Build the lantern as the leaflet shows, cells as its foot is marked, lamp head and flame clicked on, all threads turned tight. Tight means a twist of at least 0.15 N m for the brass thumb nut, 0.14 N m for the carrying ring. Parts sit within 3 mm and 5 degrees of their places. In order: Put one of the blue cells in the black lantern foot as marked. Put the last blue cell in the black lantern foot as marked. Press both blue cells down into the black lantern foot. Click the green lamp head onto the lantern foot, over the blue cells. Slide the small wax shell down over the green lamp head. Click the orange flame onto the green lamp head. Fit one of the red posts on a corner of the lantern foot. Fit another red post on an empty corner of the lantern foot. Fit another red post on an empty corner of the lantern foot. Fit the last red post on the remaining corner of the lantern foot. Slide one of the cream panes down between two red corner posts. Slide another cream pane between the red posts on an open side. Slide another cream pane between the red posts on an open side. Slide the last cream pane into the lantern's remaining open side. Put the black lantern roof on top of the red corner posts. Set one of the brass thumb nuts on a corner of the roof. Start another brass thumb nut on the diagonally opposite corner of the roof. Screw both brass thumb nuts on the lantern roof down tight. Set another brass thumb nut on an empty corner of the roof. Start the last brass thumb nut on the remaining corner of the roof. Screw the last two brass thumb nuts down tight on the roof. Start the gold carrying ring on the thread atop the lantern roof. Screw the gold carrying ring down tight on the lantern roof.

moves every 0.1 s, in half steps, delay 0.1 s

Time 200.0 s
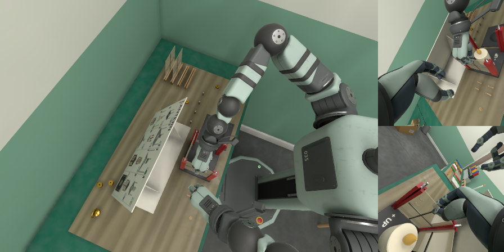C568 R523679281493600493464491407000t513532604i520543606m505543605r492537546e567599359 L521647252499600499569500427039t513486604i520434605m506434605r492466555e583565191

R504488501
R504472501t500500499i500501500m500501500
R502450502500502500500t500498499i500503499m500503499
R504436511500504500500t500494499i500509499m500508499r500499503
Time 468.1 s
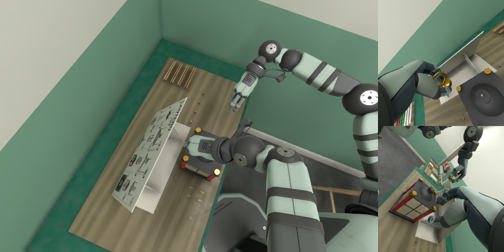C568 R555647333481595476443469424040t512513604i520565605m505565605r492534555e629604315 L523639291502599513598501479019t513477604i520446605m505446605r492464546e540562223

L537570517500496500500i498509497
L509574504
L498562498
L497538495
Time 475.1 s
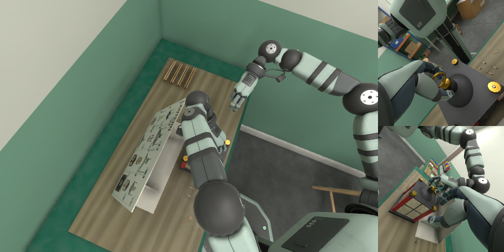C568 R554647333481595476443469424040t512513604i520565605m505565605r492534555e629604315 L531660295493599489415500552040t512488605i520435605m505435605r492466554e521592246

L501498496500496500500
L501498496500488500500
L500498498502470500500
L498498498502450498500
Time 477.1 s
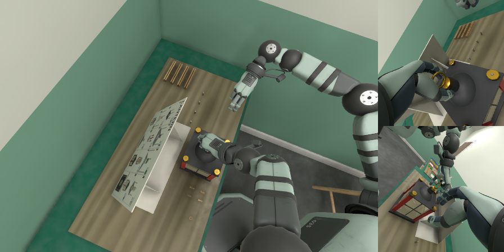C568 R555647333481595476443469424040t512513604i520565605m505565605r492534555e629604315 L530660295495600504584507445040t513488605i520435605m505434605r492466555e538569233

L502500498500430502500
L501500496500452502500
L499498496500474500500
hold
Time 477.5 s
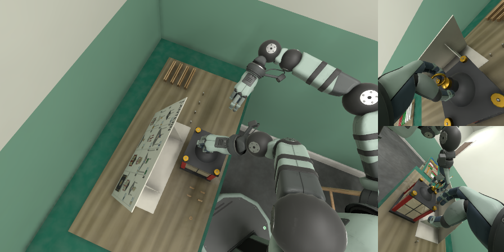C568 R555648333481595476443469424040t512513604i520565605m505565605r492534555e629604315 L531660295493600502598508480040t513488605i520435605m505434605r492466555e547573240

hold
hold
L500500498500502500500t500499500i500501500m500501500
L500500498500506500500t500495500i500505500m500504500
L501500496500512500500t500494500m500505500e484500498
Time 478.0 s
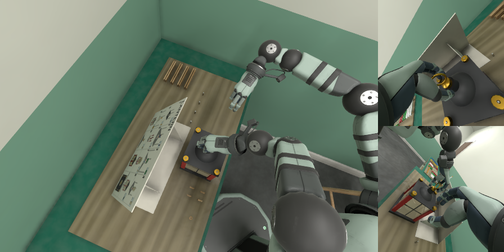C568 R555647333481595476443469424040t512513604i520565605m505565605r492534555e629604315 L531660295493600502598507480040t513487605i520435605m505435605r492466555e547573240

L499500496500524500500i500505500
L497500495500544500500t500495500i500505500m500504500
L497500495500566500500t500495500i500505500m500504500
L497500495500588500500t500495500i500505500m500504500
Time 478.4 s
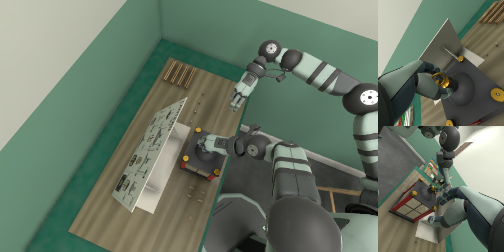C568 R555647333481595476443469424040t512513604i520565605m505565605r492534555e629604315 L531660295493600503590507457027t513481605i520442605m505440605r492466555e540570235

L499500496500602500500t500495500i500505500m500504500
L499500496502606498500t499500500i500501500m500504500
L498500498502604498500m500505500e382518422
L498498498500604500500t500495499i499504499m500501500
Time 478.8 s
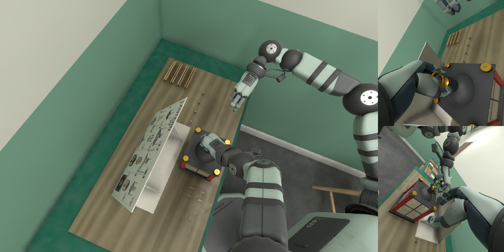C568 R554647333481595476443469424040t512513604i520565605m505565605r492534555e629604315 L530661295497600506540507409022t513478605i520444606m505444605r492466555e518569220

L500498498500604500500t501489497i499506498m500501499r500500498
L502498498500608500500t501491498m500502499
L502498498502610500500t500491497i500507498m500503498r500500497
L504498499502610500500t500492498
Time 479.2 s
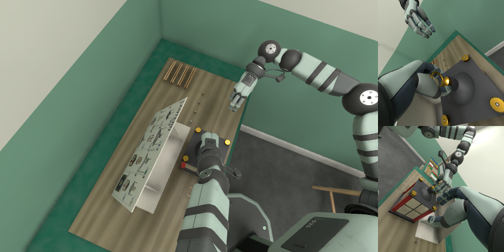C568 R554647333481595476443469424040t512513604i520565605m505565605r492534555e629604315 L530661295502600505466506406020t513476604i520443605m505445605r492466553e502578211

L504498499502610500500r500500498
L504496499502610500500r500500498
L502496498500608500500
L503498497500608500500t501491498m500503499r500500498
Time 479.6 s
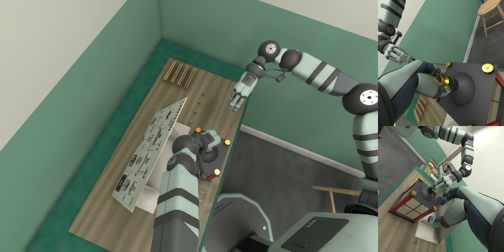C568 R554647333481595476443469424040t512513604i520565605m505565605r492534555e629604315 L530661296506600503410506457019t513477604i521444605m505445604r492466551e503585222

L503498497500608500500
L503498497500602500500r500499498
L503496497500590502500
L503496495500568502500
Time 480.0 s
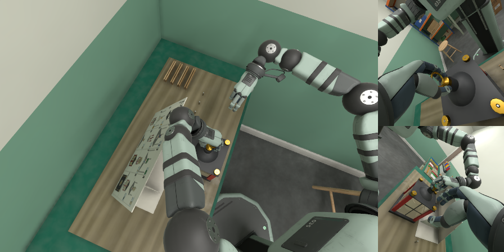C568 R554648333481595476443469424040t512513604i520565605m505565605r492534555e629604315 L531661296506600498405506530019t513477604i521444605m505445604r492466549e512591239

L501498494498546500500r500499499
L501498494498524500500t500490497
L501498494500508500500t500489497i498507498r500499499
hold
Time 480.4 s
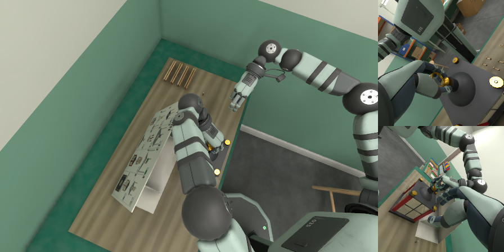C568 R554647333481595476443469424040t512513604i520565605m505565605r492534555e629604315 L531661296505600495418507556019t513477604i521445605m505446604r492464548e516594244

L499498494500500500500t500488497m500503499
Lt500487496
L501498496t501489497i499506499
Lt501495499i500503499m500501499
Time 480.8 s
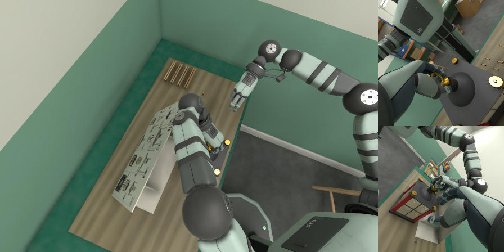C568 R554647333481595476443469424040t512513604i520565605m505565605r492534555e629604315 L531661296505600495418507557019t513477604i520445605m505446604r492464547e516594244

Lt500501500i500500499m500499500
Lt500501500i500499500
Lt500501500m500499500
Li500499500m500499500
Lt500502500i500498500m500497500
Lt500506500i500494500m500494500r500501502
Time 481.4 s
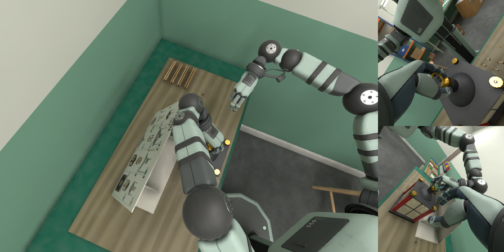C568 R554647333481595476443469424040t512513604i520565605m505565605r492534555e629604315 L531660296505600495418507557024t512480605i520443605m505444604r492464547e516594244

Lt500508500i500492500m500491501r500501504
Li500493500r500501504
Lr500501505
Lt500501500r500501504
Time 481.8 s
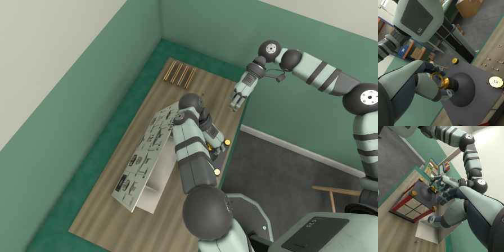C568 R554647333481595476443469424040t512513604i520565605m505565605r492534555e629604315 L531660296505600495418507556039t512487605i520435605m505435605r492465552e516594244

Lr500501503
L501498496500496500500r500500502
L501498496500492500500
L501498496500476500500
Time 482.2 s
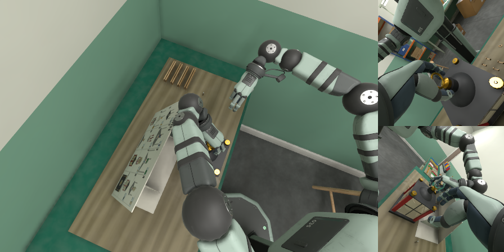C568 R554647333481595476443469424040t512513604i520565605m505565605r492534555e629604315 L531660296505600495416507554040t512487605i520435605m505435605r492466555e515594243

L501498496500456500500
L499498496502426500500
L499496496502402500500
L499496496500390500500e446470412
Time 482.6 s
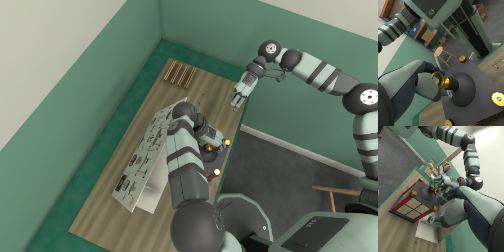C568 R554648333481595475443469424040t512513604i520565605m505565605r492534555e629604315 L531660296506600499401506508040t512487605i520435605m505435605r492466555e508588232

L501496496500388498500
L501498496502386500500
L500498498502386500500
L502500498500386500500
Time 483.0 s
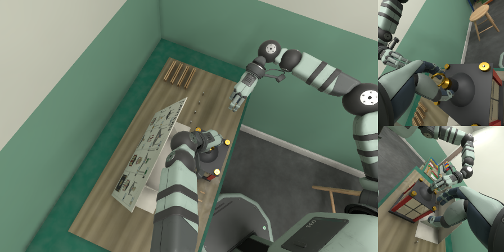C568 R554647333481595476443469424040t512513604i520565605m505565605r492534555e629604315 L530660295504600504426506433040t512487605i520435605m505435605r492466555e501582214

L502500498500386500500
L502498498500388500500
L502498500502390500500e562456532
L504498501502392500500e583458558
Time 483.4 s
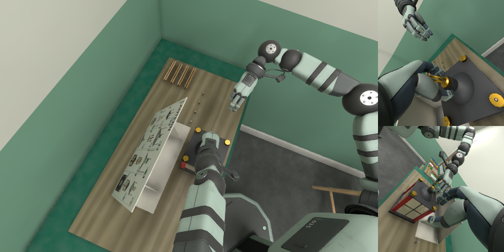C568 R554647333481595476443469424040t512513604i520565605m505565605r492534555e629604315 L530661295500600506498506400040t512487605i520435605m505435605r492466555e508573213

L504498501500396500500
L502498500500394500500
L502498500500388500500
L502498500502392500500
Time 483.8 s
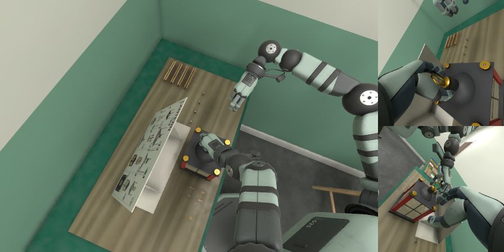C568 R554647333481595476443469424040t512513604i520565605m505565605r492534555e629604315 L530660295495600505568507427040t512487605i520434605m505435605r492466555e532567228

L502498498500402500500
L500500498500422500500
L500500498500446500500
L499500496500468500500
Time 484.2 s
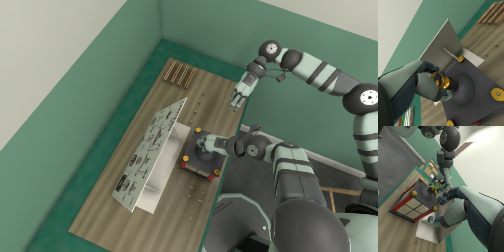C568 R555648333481595476443469424040t512513604i520565605m505565605r492534555e629604315 L531660295493600502597508475040t512487605i520434605m505435605r492466555e547572239

hold
hold
hold
hold
